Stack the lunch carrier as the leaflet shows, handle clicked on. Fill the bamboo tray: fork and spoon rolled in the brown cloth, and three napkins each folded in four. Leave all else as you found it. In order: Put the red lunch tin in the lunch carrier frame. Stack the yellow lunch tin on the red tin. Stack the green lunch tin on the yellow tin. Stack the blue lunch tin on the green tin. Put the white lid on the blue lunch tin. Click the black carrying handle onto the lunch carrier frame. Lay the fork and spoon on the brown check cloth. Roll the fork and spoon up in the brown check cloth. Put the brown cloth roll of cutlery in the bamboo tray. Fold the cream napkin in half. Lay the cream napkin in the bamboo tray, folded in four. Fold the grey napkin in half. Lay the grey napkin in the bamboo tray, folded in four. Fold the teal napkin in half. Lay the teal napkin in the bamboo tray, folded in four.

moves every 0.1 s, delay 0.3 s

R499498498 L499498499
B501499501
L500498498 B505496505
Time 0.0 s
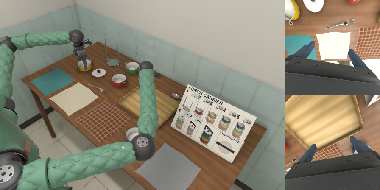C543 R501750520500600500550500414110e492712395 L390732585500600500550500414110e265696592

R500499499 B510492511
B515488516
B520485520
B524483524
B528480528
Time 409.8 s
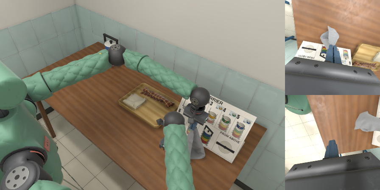C543 R525729399500600500567500574000e508674274 L557727434500600500426500567002e458666513

hold
hold
hold
hold
hold
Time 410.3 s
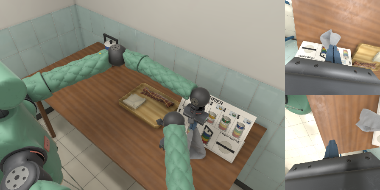C543 R525729399500600500567500574000e508674275 L557727434500600500426500567002e458666513

hold
hold
hold
hold
hold
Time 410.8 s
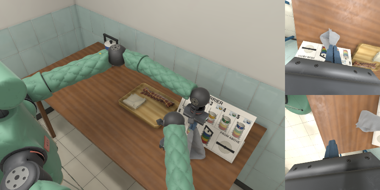C543 R525729399500600500567500574000e508674275 L557727434500600500426500567002e458666513

hold
hold
hold
hold
hold
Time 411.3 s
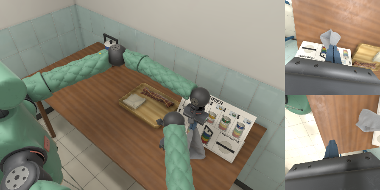C543 R525729399500600500567500574000e508674275 L557727434500600500426500567002e458666513

hold
hold
hold
hold
hold
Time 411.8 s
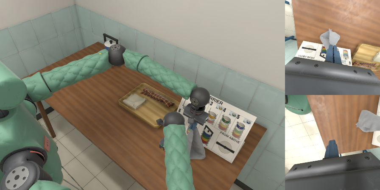C543 R525729399500600500567500574000e508674275 L557727434500600500426500567002e458666513

hold
hold
hold
hold
hold
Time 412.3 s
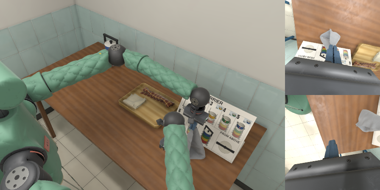C543 R525729399500600500567500574000e508674275 L557727434500600500426500567002e458666513

hold
hold
hold
hold
hold
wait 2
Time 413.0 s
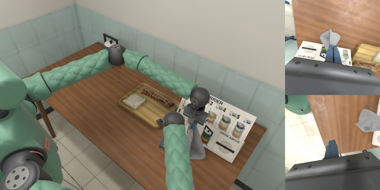C543 R525729399500600500567500574000e508674275 L557727434500600500426500567002e458666513

hold
hold
hold
hold
R500499501501501501500 L498497501
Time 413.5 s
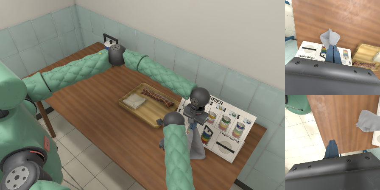C543 R525729399500600500567500574000e508674275 L557727434500600500426500567002e458666513

R501501502503501501510 L497496501
R502502502504502502507 L497495501
R503503502505502503508 L497494500
R505504503506503504500 L497492500
R506505504507504505506 L496492501
R506505504508504505500 L496492501
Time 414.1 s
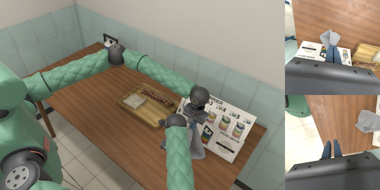C543 R526730400496600506569498572004e507676273 L557726434500600500426500567002e457666514

R506505504508504505500 L496491501
R506506503508504505500 L496491501
R506506504508503505506 L496491501
R507505504508503504500 L496491501
R507505504508504504503 L496491501
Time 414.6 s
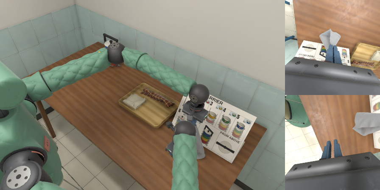C543 R530734402488597520575496566010e505681269 L556722435500600500426500567002e457664515

R506505503508504505500 L496492501
R506505504508504505503 L496492501
R507505504508504505500e499508500 L497492502
R507505504508504505503e500507499 L497492502
R507504504508504505500 L496492501
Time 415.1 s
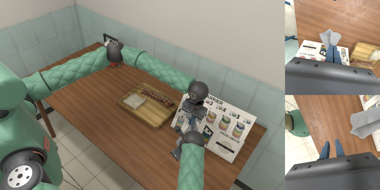C543 R535738404481591536580493560022e502686265 L554719435500600500426500567002e456662515

R506505503508504505503 L495492501e503500494
R507504503508504504500 L496491501e503498494
R507504503508504504503 L496491501
R506505504508503505500 L496491501
R507505504508504505503 L496492501
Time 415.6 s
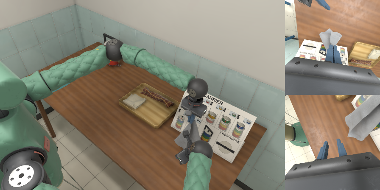C543 R540742405476583551585492553028e500689262 L553715435500600500426500567002e455660516

R507505504508504505500 L497492501
R507504503508504505503 L496491501
R508504503508504505500 L496491501
R507504503508504505504 L496491501
R507504503508504505500 L496492501
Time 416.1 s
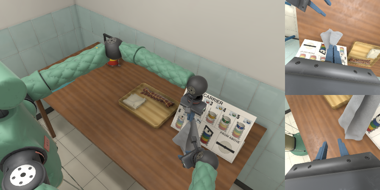C543 R544745407472573563588493546037e499693261 L552712436500600500426500567002e454658517

R507504503508504504503 L496492501
R507504504507504504500 L496492501
R508504503508504505503 L496491501
R508504503508504505500 L496491501
R507504503508504505500e503512506 L496492501
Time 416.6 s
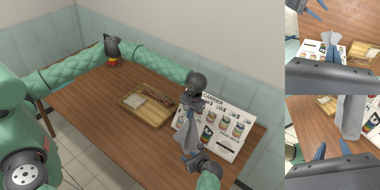C543 R549748409472559576592496538044e498700260 L551707436500600500426500567002e453656518

R506502503507503504500 L496493501
R505502502505502503503 L497493501e503500494
R504502502504502503500 L497494501e503500494
R502500502503502502500 L497496501
R500500501502501501500
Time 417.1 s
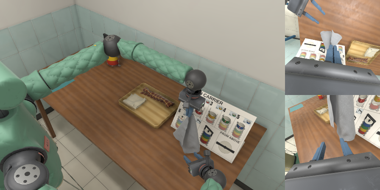C543 R554751410472546584595499532050e498704260 L550704436500600500426500567002e452654518

hold
hold
hold
hold
hold
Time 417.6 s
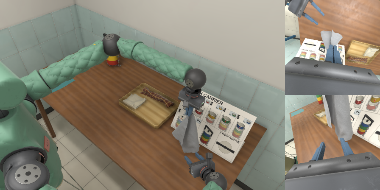C543 R555752410472542586595500531050e497706261 L549703436500600500426500567002e452654518

hold
hold
hold
hold
L498498501
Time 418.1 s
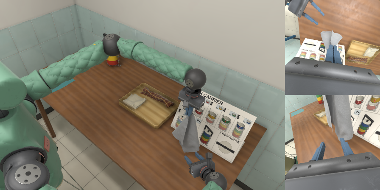C543 R555752410472542586595500531050e497706261 L549703436500600500426500567002e452654518

R498498501 L497497502
hold
hold
hold
hold
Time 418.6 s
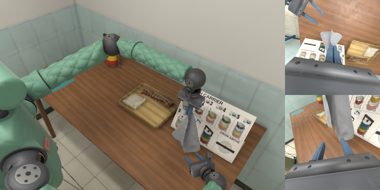C543 R554752410472542586595500531050e497706261 L549703437500600500426500567002e452654519

hold
hold
hold
hold
R498499504501500500497
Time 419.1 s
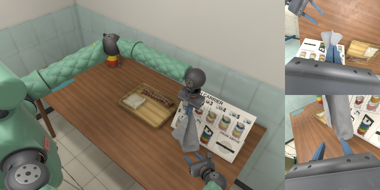C543 R554752410472542586595500531050e497706261 L549703437500600500426499567002e452654519

R497500507502500500496
R495501510503500501496
R494501513504499502496
R493502516506499502496
R493502518507499502496e505527515
R493502519507499502496e503534516
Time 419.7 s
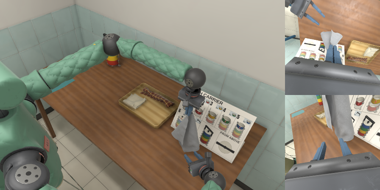C543 R554752413472540587595500531044e498708262 L549703437500600500426500567002e452654519

R492503518506499502496e502534517
R493502516506499502496e502529516
R494502514505499502496e502525515
R495501511504500501496e501522513
R496500508503500501496e500519511
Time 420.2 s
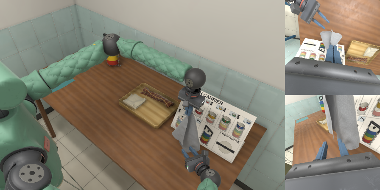C543 R550754422468528591594500533034e499720267 L549703437500600500426500567002e452654519

R498499503502500500496
hold
R498498501500500500500
R498498501
hold
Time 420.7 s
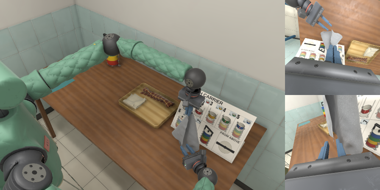C543 R549756427467521592594500534024e498729271 L549703437500600500426500567002e452654519

hold
R498499503
R497500506e502513510
R496500510e502517513
R495501512e503515514
R495500513e504511514
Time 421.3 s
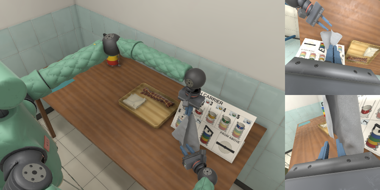C543 R548756428467521592594500534024e499730272 L549703437500600500426500567002e452654519

R494502513
R495501510
R496500507
hold
hold
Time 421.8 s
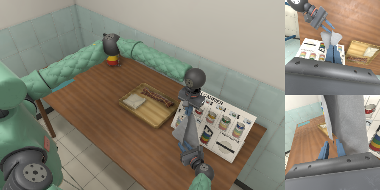C543 R546757435467521592594500534024e499734276 L549703437500600500426500567002e452654519

hold
R499498501500500500496
hold
hold
R498499500500500500496
hold
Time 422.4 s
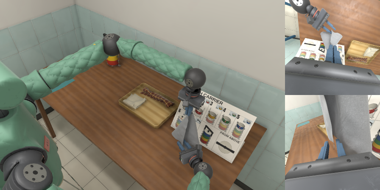C543 R546757436467521592594500534020e500735277 L549703437500600500426500567002e452654519

R499498500500500499496
hold
R498498501500500500497
hold
R499498500500500500497
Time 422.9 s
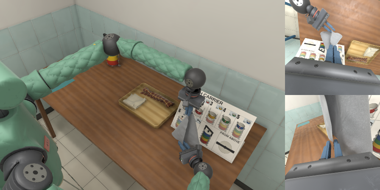C543 R546758436467521592594499534012e500735276 L549703437500600500426500567002e452654519

R499498500
hold
hold
R499498501500500500497
hold
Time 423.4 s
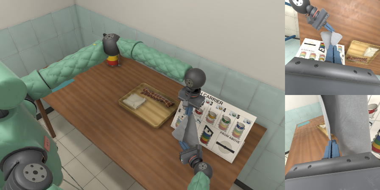C543 R546758436467521592594500534002e500735276 L549703437500600500426500567002e452654519

hold
R498499500500500500506
hold
R499498500
hold
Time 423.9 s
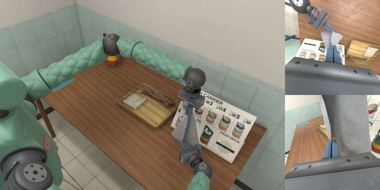C543 R546757436467520592594500534002e500735277 L549703437500600500426500567002e452654519

hold
hold
hold
hold
hold
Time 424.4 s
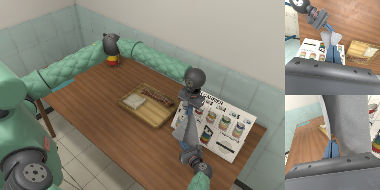C543 R546758436467520592594500534002e500735277 L549703437500600500426500567002e452654519

R497498499499501499500 L499499500
R496497496498502499500
R496496494497504499500 L499500500
R495496492496505499500 L500500499
R494496491495505499500 L501501499
R494495489494506499500 L501501499
R493495488494507498500 L501501500
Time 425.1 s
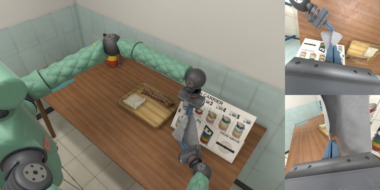C543 R545757434471524593595500530002e498731272 L549704436500600500426499567002e452654518

R493495488494506498500 L500501500
R492494489493506499500e499481490 L500501499
R492494490493506499500e500477490 L501501499
R492495490493506499500e500479492 L501501499
R492495490493506499500 L501501499
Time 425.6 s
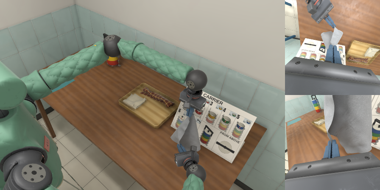C543 R542756428481533592598500520002e496723265 L551705436500600500426499567002e453655517

R492494490493506499500 L501501499
R492494490493506500500 L500501499
R492494490493506500500 L500501499
R491494490493506500500 L501501499
R491494490493506499500 L501501499
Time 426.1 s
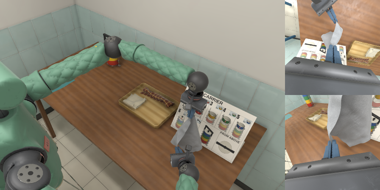C543 R538753421494546588600500506002e494708257 L552707435500600500426499567002e454656516

R492494490493506499500 L501502499
R492494491493506500500 L500501500
R493493491493506501500 L500501499
R493493492493506501500e501490500 L501501499
R494493492493506501500 L501502499
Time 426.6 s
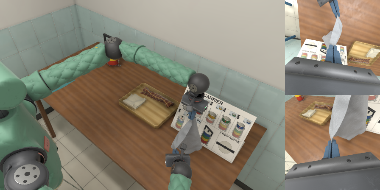C543 R535751416504557582600500495002e491700252 L553708434500600500426499567002e455657515

R495492492493506502500 L501502499
R494492492493506502500 L500501499
R495492493493506501500 L500500499
R494491493493506501500 L501501499
R494491493493505501500 L501501499
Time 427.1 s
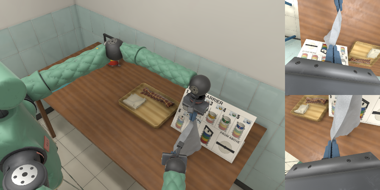C543 R532747411511568573599501483002e490695250 L555710433500600500426499567002e456658514

R495492492493505502500 L501501499
R494492492493506502500 L501501499
R494491492493506501500 L501501499
R495492492493506501500 L500501499
R495491493493506502500 L500501499
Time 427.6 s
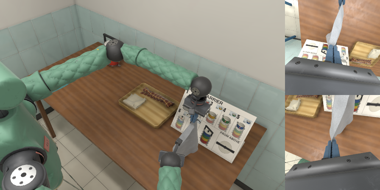C543 R530744406517577562596501472002e490693250 L556712432500600500426499567002e457659512

R495491493493506502500 L500501499
R496491493493505502500 L501501499e505504490
R497491493493505503500 L501501499
R497491493493505504500 L501501499
R498491494493505504500 L501501499
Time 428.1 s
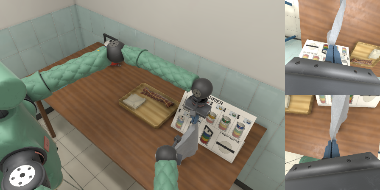C543 R528740402521585549592500462002e491690251 L557713432500600500426500567002e458660511

R498491495493505504500 L501501499
R498491495493505503500 L500501499
R497491494493505503500 L500501499
R497491494493505504500 L500501499
R497491494493505504500 L500501499
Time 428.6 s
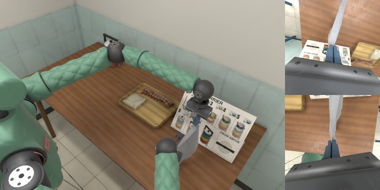C543 R527736398518591538589501454002e494688254 L559714431500600500426499567002e458660510

R498491494493505503500e507493509 L501501499e505507491
R498490494493505503500 L501501499e506507490
R498490494493505504500 L500501499e506507490
R498491495494504505500 L500502499e506507490
R499491496493504505500 L501501499
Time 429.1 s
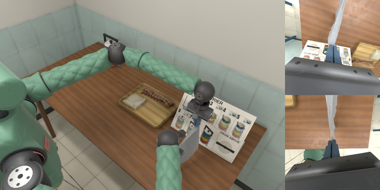C543 R527732394515596523583500445002e497684259 L560716430500600500426500567002e459661508

R499490496493504505500 L501501499
R499490496494504505500 L501501499
R499490496494505504500 L500501498
R499491496494504504500 L500500498500500499500
R499493497495503504500 L500500499
